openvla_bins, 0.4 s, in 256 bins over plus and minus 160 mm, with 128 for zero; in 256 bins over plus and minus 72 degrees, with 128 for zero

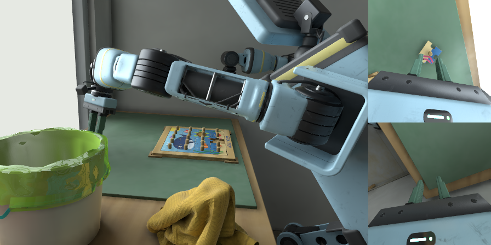R 196 -87 1291, -4 96 27, -96 -11 26, 33. L -286 35 881, -19 98 8, -76 -20 61, 33. Base. Camera 348, 4 -96 -26

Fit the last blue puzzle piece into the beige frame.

128 128 128 128 128 128 75 127 128 127 128 129 128 75 128 128 128
